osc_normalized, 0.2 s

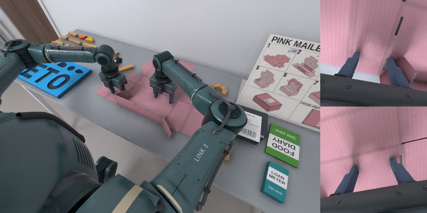R 519 -56 775, 1 0 -100, -2 -100 0, 69. L 442 151 780, -1 -1 -100, -1 -100 1, 60. Base. Camera 114 -257 1303, 53 29 -80, 46 -89 -1

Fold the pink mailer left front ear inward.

[0.000, 0.000, 0.000, 0.000, 0.000, 0.000, -0.27, -0.050, -0.125, -0.003, 0.000, 0.000, 0.000, -0.10, 0.000, 0.000, 0.000]
